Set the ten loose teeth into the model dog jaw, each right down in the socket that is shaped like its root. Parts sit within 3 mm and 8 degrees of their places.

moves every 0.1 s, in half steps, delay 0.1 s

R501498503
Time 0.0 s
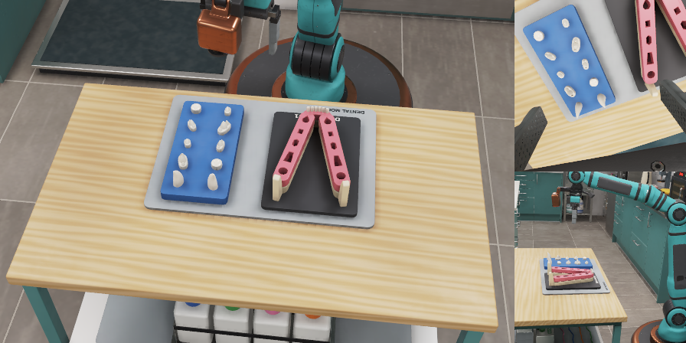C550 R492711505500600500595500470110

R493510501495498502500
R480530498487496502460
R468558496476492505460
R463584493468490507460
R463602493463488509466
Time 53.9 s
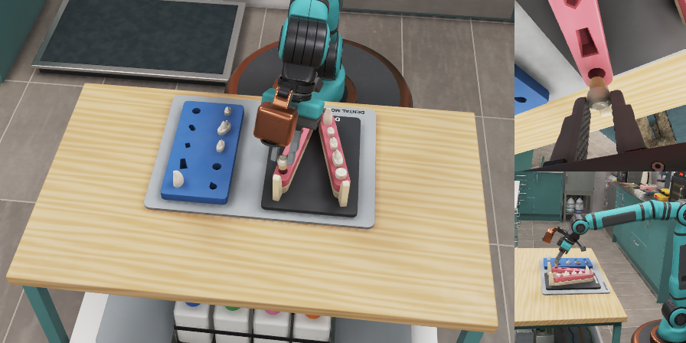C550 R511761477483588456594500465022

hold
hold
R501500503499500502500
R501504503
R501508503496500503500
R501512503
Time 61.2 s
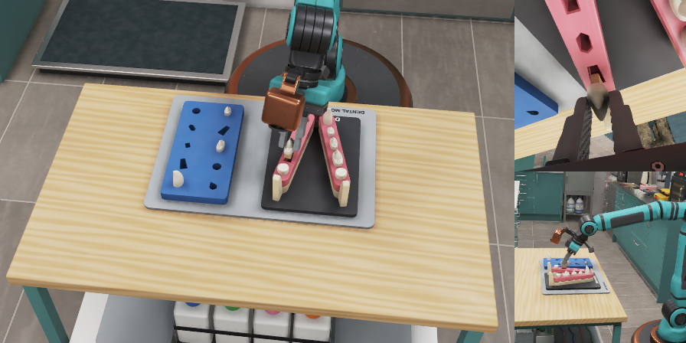C550 R514761486483588455594500465019

R501512503
R501512503
R501512503
R499514502
R499514502
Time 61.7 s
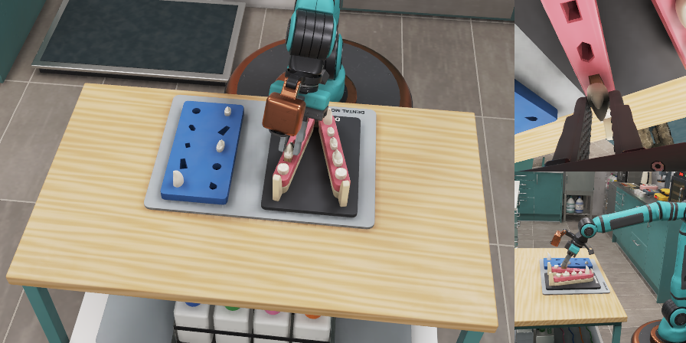C550 R515764487483588456594501466019

R499514502
R501512503
hold
hold
hold
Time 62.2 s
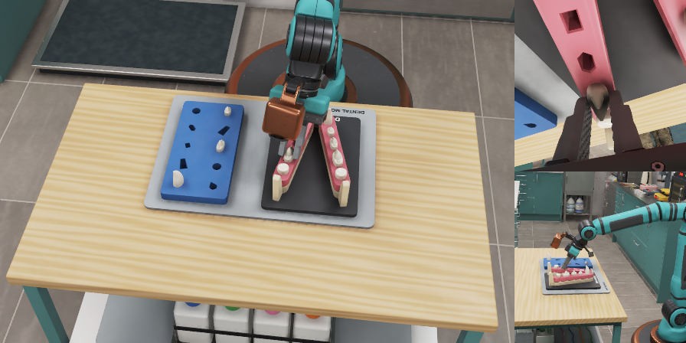C550 R515767487483588455594501466019

R499500502500500500511
R499498502
hold
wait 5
R504482509
R504466518
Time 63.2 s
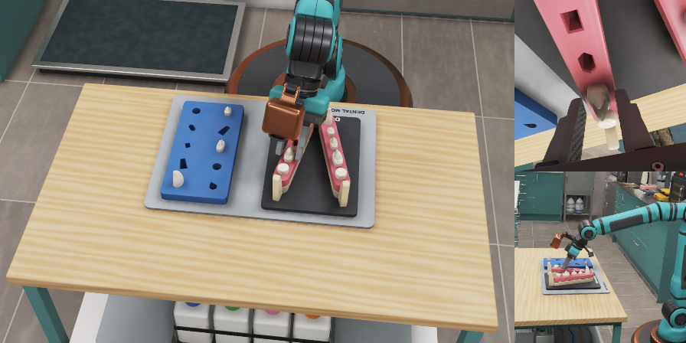C550 R514767487483588455594501466030

R493446537
R475438553
R445452561500498500500
R421474564500496500500
R402500557
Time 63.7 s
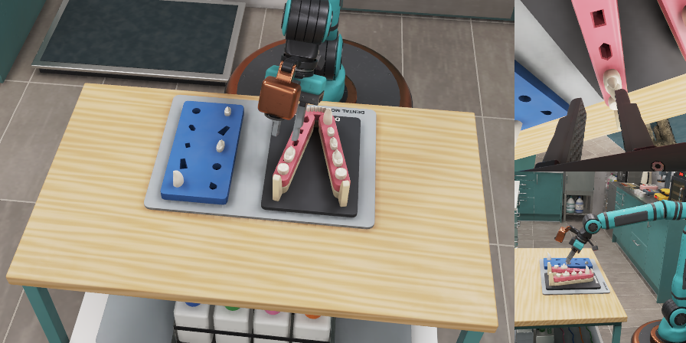C550 R511758494483588455594501466030

R393518552498496499500
R390530546498496499500
R391540540500496500500
R406544528
R427544516500498500500
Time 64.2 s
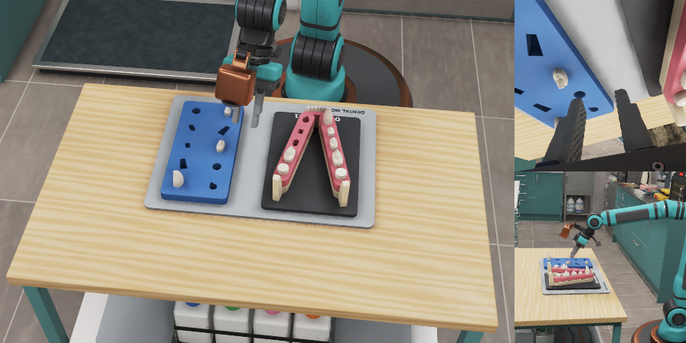C550 R491762504485588454595500469030

R454532509
hold
hold
hold
hold
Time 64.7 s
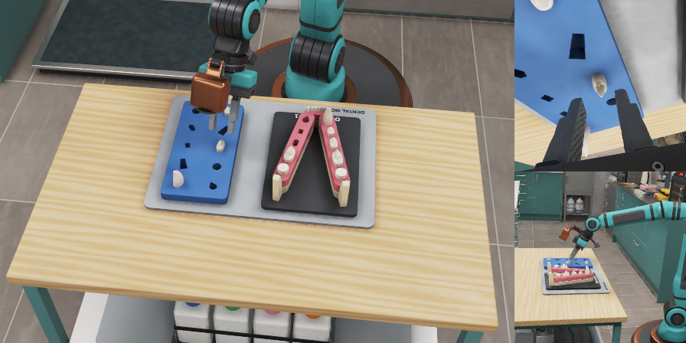C550 R481768506486588454595499470030

hold
hold
R502498501
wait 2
R500516491
R496534482
R495546476
R494542478
R497524489
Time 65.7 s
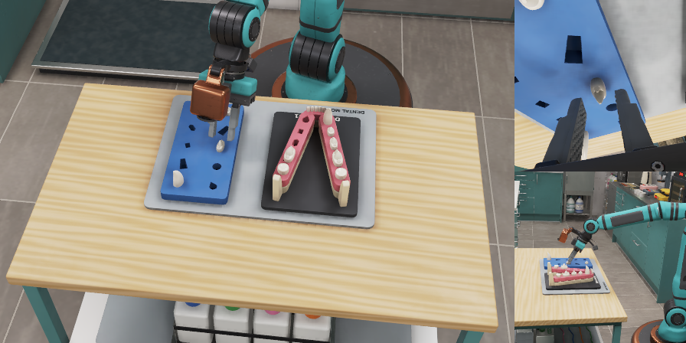C550 R480772503486588454595500470030

R498510495
R500502500
R500498500499500502480
hold
hold
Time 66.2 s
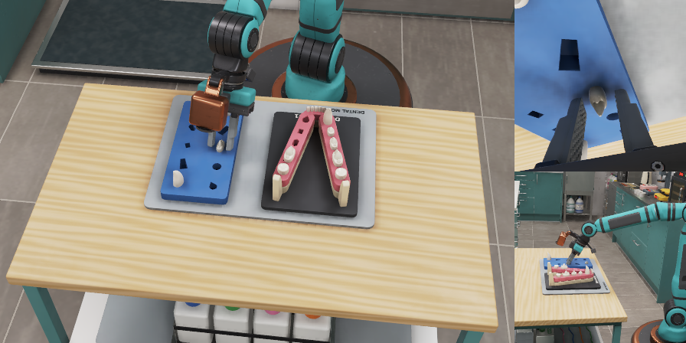C550 R480776501486588454595500470026

R501498503
hold
R501498503500500500495
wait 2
R502468501
R507442499
R536426497
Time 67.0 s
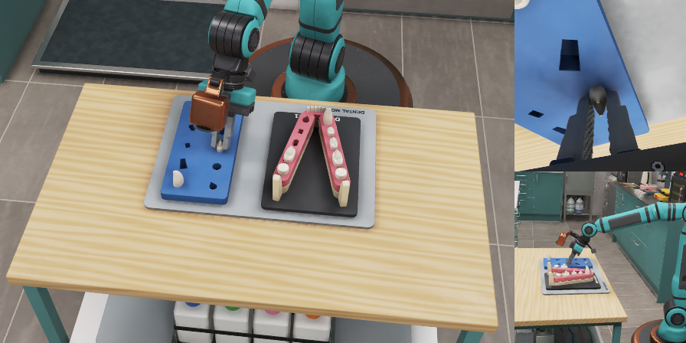C550 R480775501485588454595500470014

R573432493500502500500
R606444486500504500500
R628454484
R636466482500504500500
R637474485500504500500
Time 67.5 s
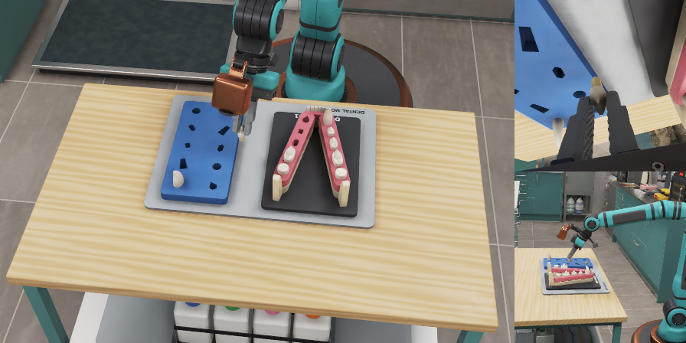C550 R494763499484588454595501468014

R625488485500504500500
R603500489499504497500
R567506491
hold
hold
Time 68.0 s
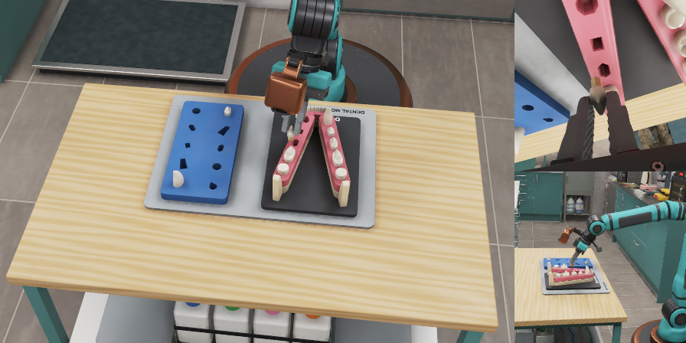C550 R517761496483588455594500465014

R503498502500500500500
R501498503
hold
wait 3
R498498503
hold
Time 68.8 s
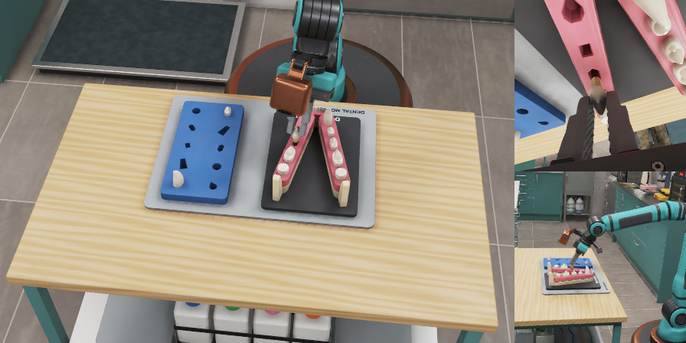C550 R518761496483588455594500465014

hold
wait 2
R499500502
R499504502498502499500
R499508502497504496500
R501510503
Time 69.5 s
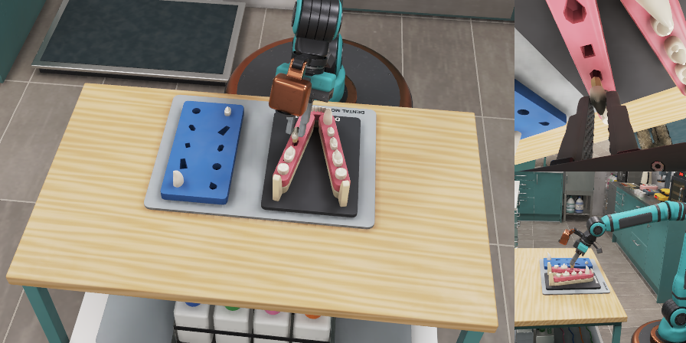C550 R518762496483588455594500465014

R501512503
R501514503500500500500
R500514500
R500514500
R499512502
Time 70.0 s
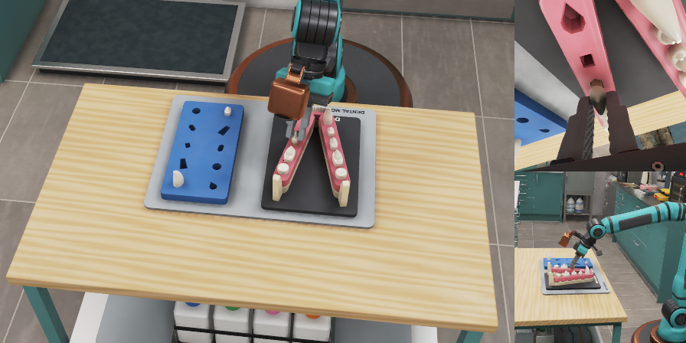C550 R518765496484588455593498464014

R501512503
R501510503
hold
hold
hold
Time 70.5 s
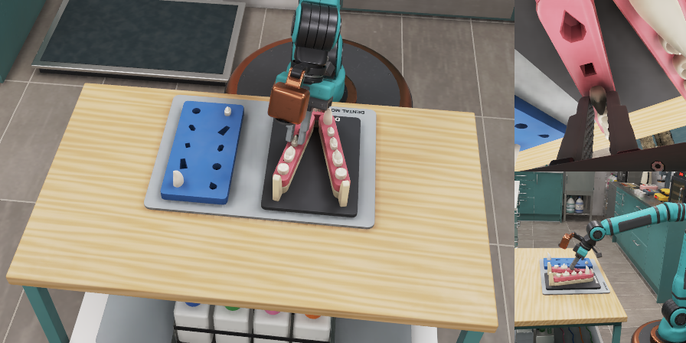C550 R518767496484588455593499464014

R499498502500500500511
hold
hold
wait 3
R504482509
R504466521
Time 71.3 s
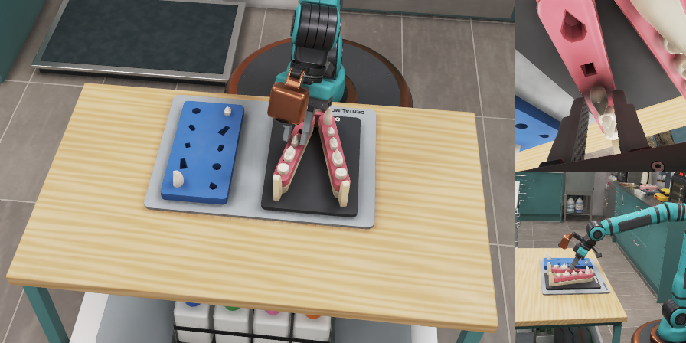C550 R518767496484588455593499464025

R494444547500498500500
R476436571500494500503
R448448590502492501500
R424472599502490501500
R405498600504488500500
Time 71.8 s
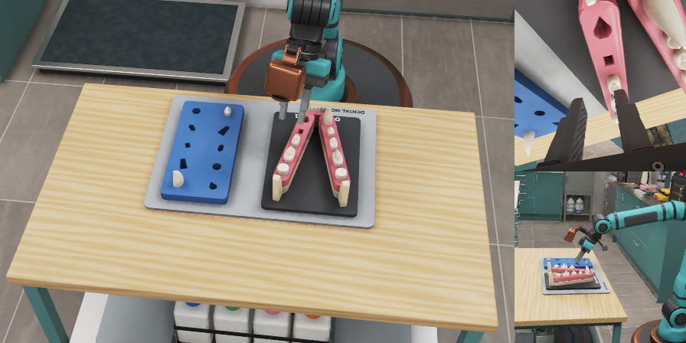C550 R516759504484588454594499465028

R395516597504488500500
R391530593504486500500
R392540586503488502500
R402546569502488501500
R418548553502492501500
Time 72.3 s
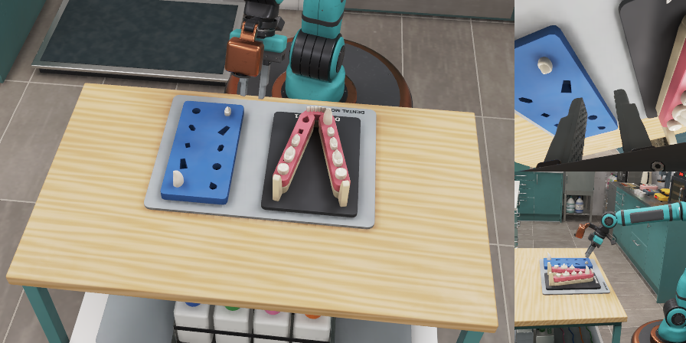C550 R495761524489589455597499475028

R448536531502494501500
R472520517
hold
hold
hold
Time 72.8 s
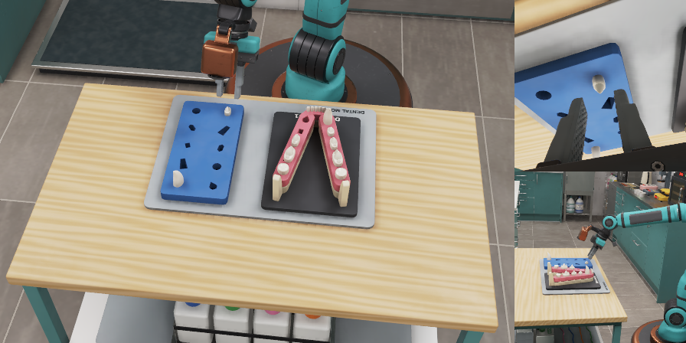C550 R484768531491589455598500479028

hold
hold
R502498501
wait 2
R500518491
R498536483
R497546477
R497542480
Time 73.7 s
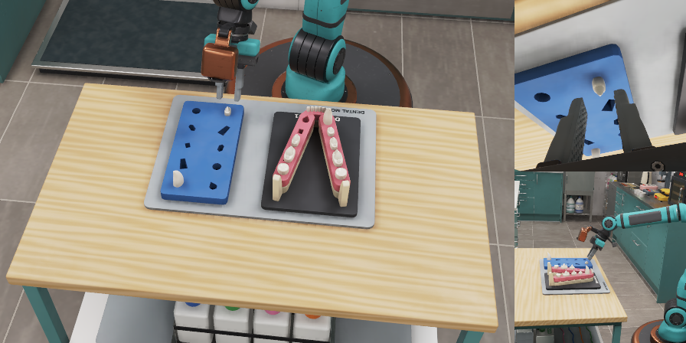C550 R484769530490589456598500479028

R498524487
R500512496
hold
R502498501500500500481
hold
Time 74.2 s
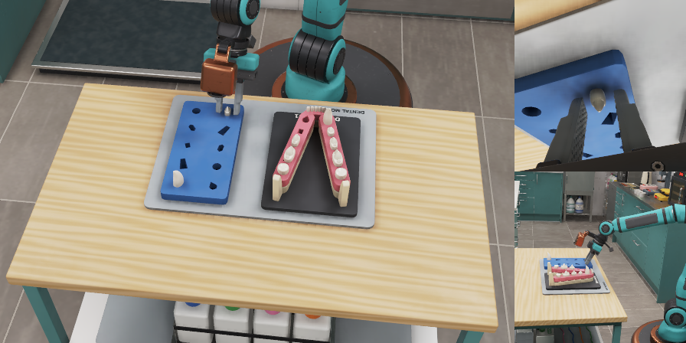C550 R483776527490589456598500479028

R500498500
hold
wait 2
R501470503
R505442498
R528426486500504500500
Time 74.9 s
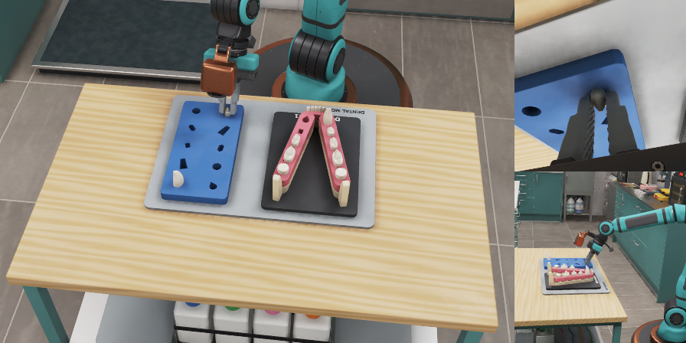C550 R483775527490589456598500479013

R556434469500506500500
R581448454500508500500
R596460444500510500500
R603468438498510499500
R609476437498512499500
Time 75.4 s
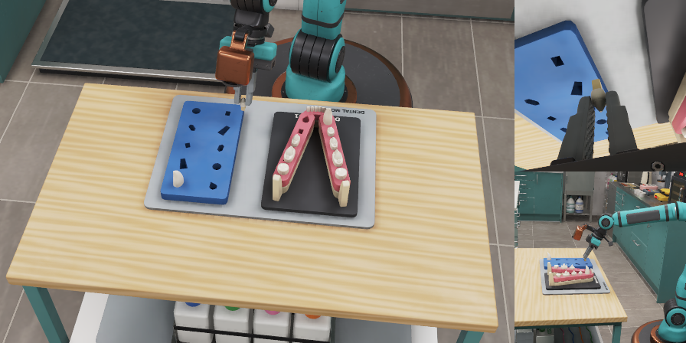C550 R494763521488589457597500475013

R610480435498512499500
R609486437498510499500
R595496445498508499500
R577504456498506499500
R550508473
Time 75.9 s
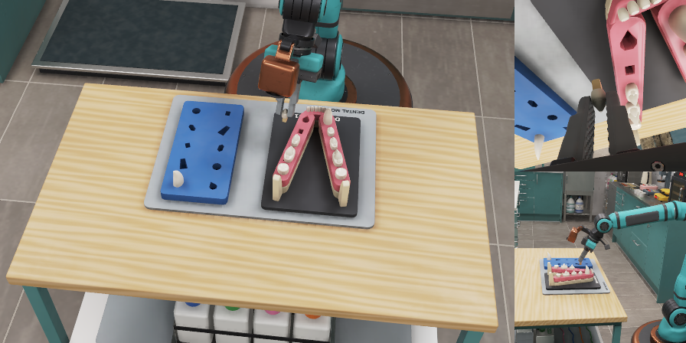C550 R515760508485589457594500467013

R526504487500502500500
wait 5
R499498502
hold
R498498503
hold
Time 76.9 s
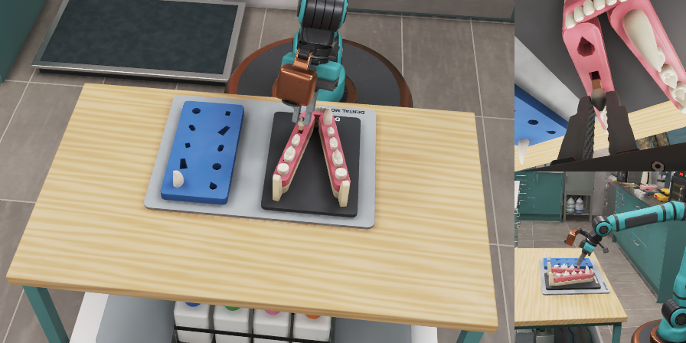C550 R521761504484589457594500465013

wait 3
R499502502499502497500
R499506502
R499512502
R499514502
R501514503
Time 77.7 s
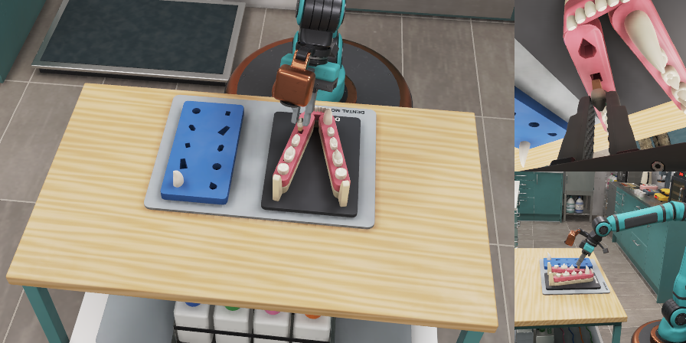C550 R521762504485589457594499465013

R501512503
R501512503
R499514502
R499514502
R499512502
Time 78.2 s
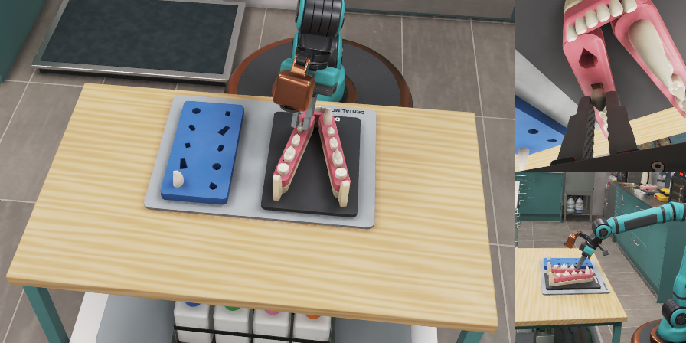C550 R521765504485589457594499465013

R501508503
hold
hold
hold
R499498502500500500511
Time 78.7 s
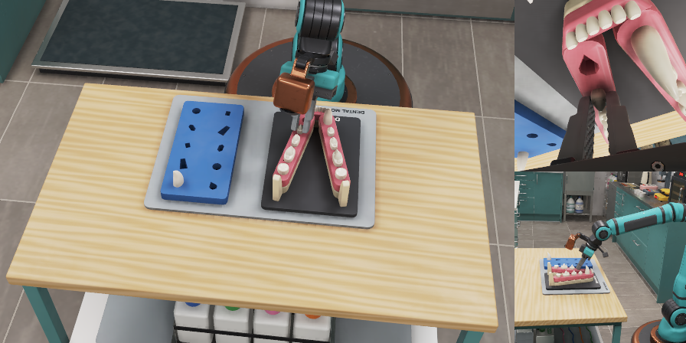C550 R521767504485589457594499465013

hold
hold
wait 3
R504482509
R503464515
R483442518498502499500
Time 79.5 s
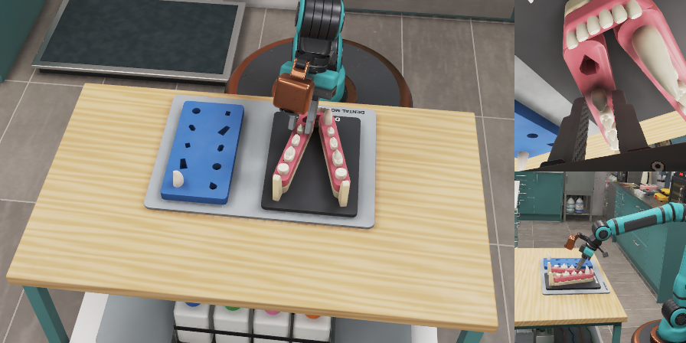C550 R521767504485589457594499465024

R455430514498504499508
R419436498497506501500
R395452483499506502500
R378470468498506503500
R373484461498508503500
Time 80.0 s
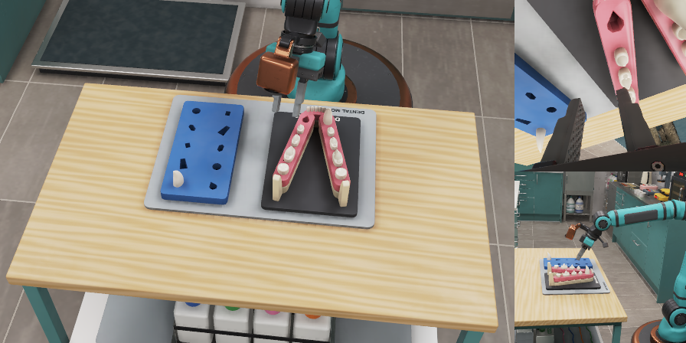C550 R511755505484589457593499462032

R372494458498508503500
R374500455498508503500
R375508453499508502500
R377514450496508503500
R379524446
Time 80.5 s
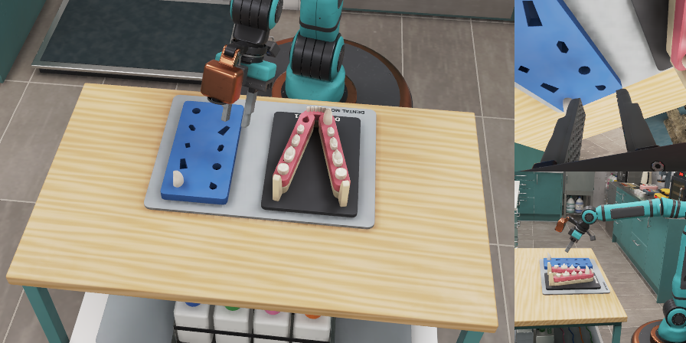C550 R486754496481588457591500458032

R386534446496506503500
R406542450
R429546458499504502500
R460534473
R480518487
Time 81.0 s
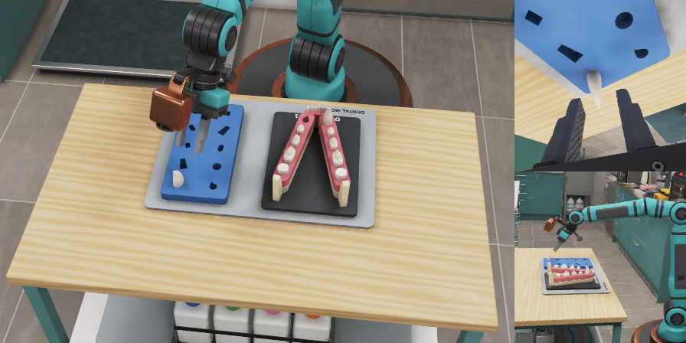C550 R464762486478587457589499455032

hold
hold
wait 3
R503498502
hold
R503496502
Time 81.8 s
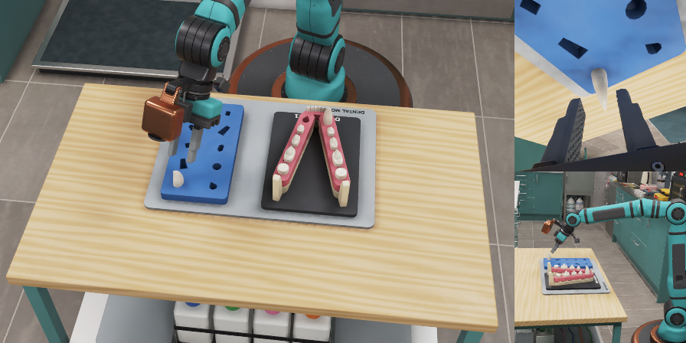C550 R461764484478587457589500454032

hold
hold
R498516492
R493534484
R489550475
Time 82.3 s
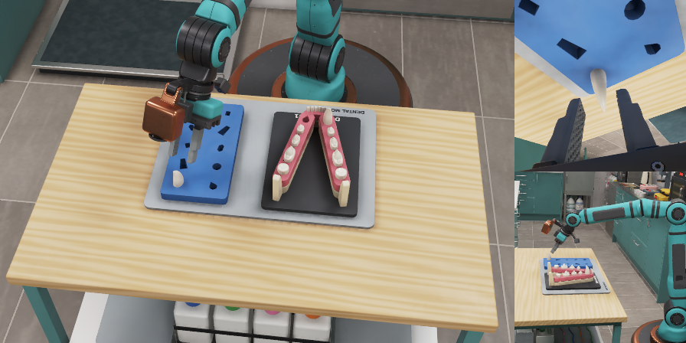C550 R461765483478587457589500454032

R487552474
R488546477
R491534483
R494520490
hold
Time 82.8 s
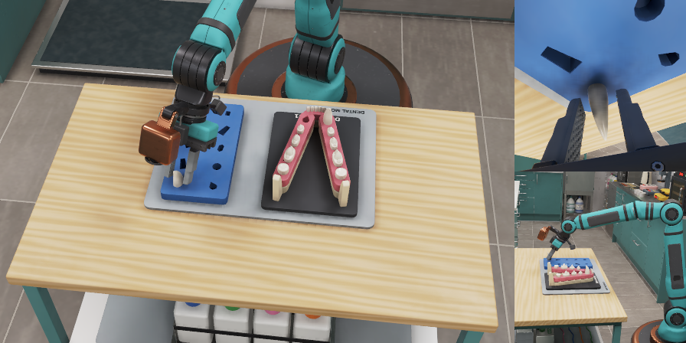C550 R459775478478587457589500454032

hold
R502498501499500502481
hold
hold
hold
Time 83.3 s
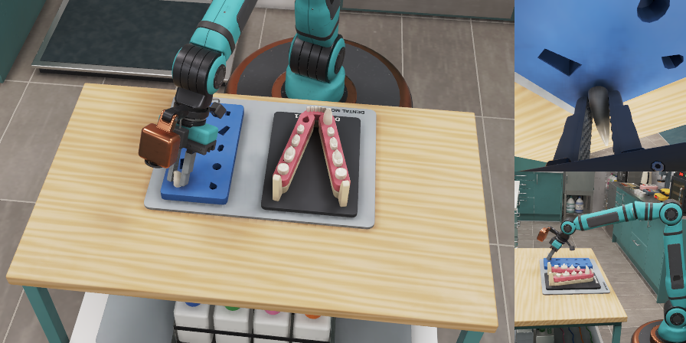C550 R459776478477587456589500454018

hold
R502496501500500500495
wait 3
R502468501
R507440504
R533424519
R565430536500498500500
R597444552500496500500
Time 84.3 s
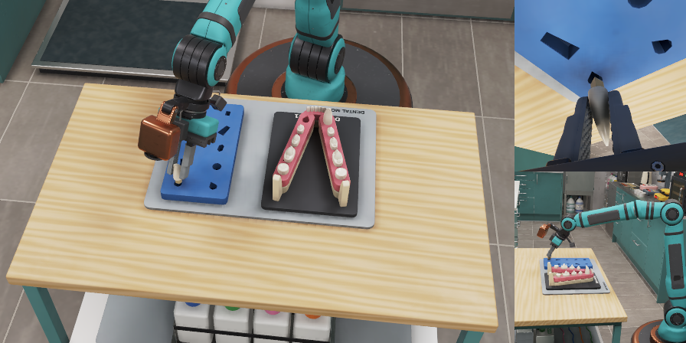C550 R460769478477587457589500454018

R614456562500494500500
R623466567501492498500
R627474568501492498500
R629478568501492498500
R629482568500492500500
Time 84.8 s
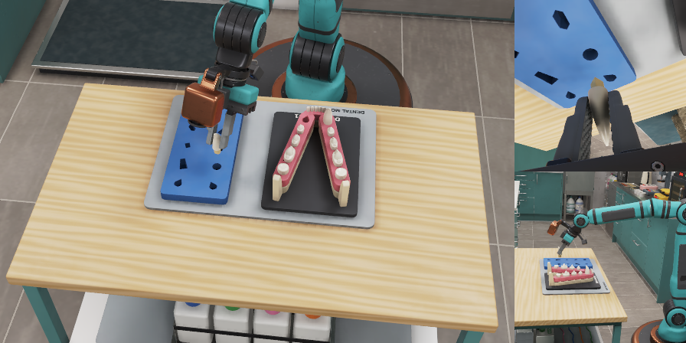C550 R481760490479587456590501457018

R628486569500492500500
R628490569
R628494569499494497500
R627500568501492498500
R613510561
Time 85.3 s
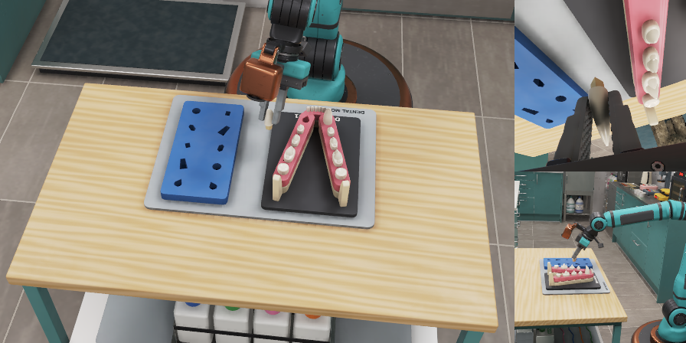C550 R507758504480587455592501461018

R591518551501494498500
R558518532
hold
R510502506
hold
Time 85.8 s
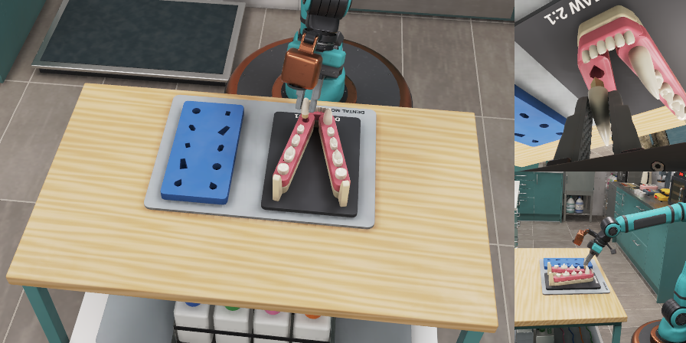C550 R524761513483587454594500465018

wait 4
R499498502
hold
hold
R498500503
R498504503498500499500
R498508503497500498500
R499512502
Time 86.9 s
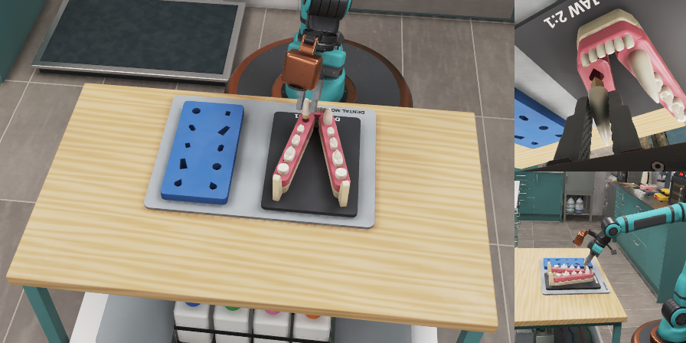C550 R524761513483587454594500465018

R501514503
R501514503
R501512503
R501512503
R499514502
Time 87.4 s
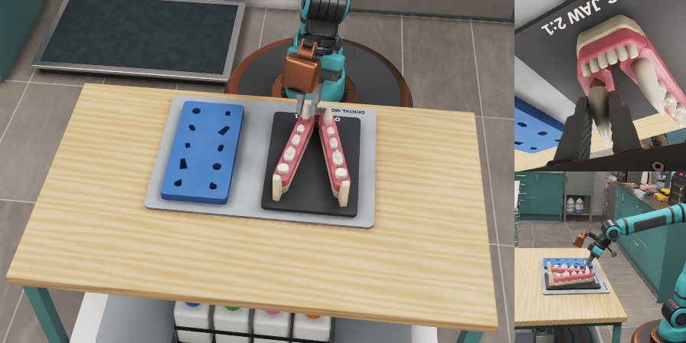C550 R524764513484587453594498465018

R499514502
R499512502
hold
hold
R501500503
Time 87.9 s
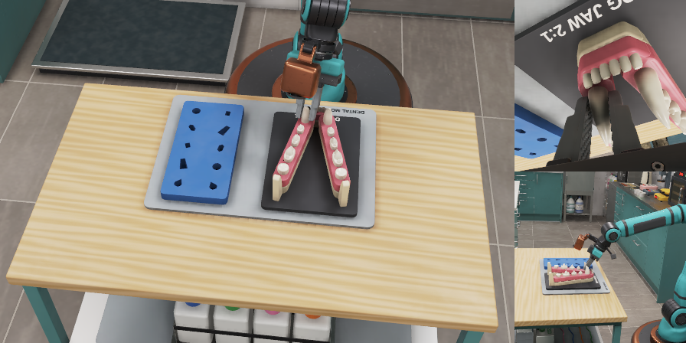C550 R524767513484587453594499465018

hold
hold
R499498502500500500511
hold
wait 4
R506474515
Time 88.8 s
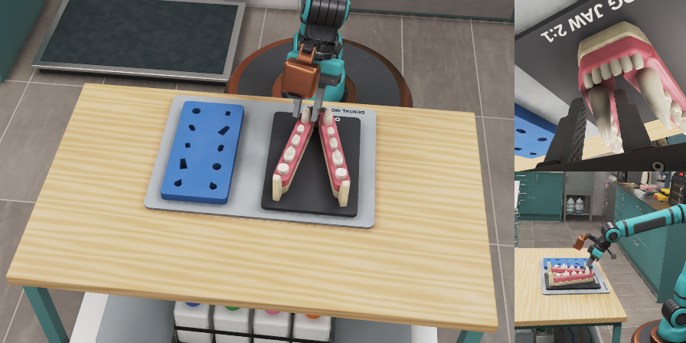C550 R524767513484587453594499465029

R510448526
R515414543
R517392548
R517380548
R514376540500500500540
